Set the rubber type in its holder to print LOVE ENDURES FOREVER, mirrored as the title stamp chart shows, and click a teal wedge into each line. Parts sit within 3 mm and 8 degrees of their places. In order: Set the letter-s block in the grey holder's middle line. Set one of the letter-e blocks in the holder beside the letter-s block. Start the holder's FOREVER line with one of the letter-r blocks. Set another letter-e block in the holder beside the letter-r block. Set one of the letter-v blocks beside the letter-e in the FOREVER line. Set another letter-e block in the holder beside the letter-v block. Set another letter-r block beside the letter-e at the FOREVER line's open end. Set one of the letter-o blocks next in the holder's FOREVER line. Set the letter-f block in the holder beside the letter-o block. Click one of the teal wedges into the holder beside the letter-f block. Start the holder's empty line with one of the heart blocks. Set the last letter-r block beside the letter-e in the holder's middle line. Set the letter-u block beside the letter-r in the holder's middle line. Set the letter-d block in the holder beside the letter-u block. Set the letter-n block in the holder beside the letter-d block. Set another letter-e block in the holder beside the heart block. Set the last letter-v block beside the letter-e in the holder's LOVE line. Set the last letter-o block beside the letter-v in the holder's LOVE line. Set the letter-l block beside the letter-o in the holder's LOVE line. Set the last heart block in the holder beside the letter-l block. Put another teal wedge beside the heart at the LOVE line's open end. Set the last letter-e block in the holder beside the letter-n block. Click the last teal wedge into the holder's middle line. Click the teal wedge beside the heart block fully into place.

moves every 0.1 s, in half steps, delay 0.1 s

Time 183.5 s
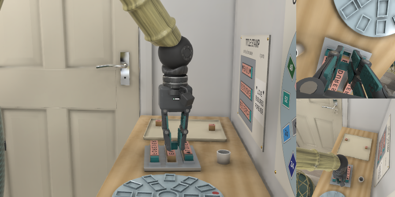C511 R514571458500600501400500497021e444430407

R499502494
hold
R500500502
hold
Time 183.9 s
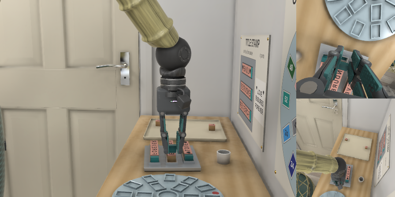C511 R514572456500600500400500499021e443430407

hold
R500498502
R500498502
hold
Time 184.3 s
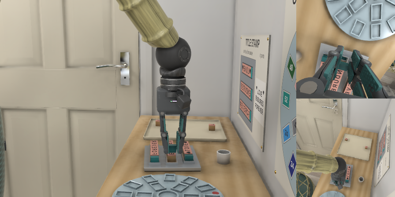C511 R514572457500600500400500499021e443430407

hold
hold
R500512498500502500490
R500524498
R500528500
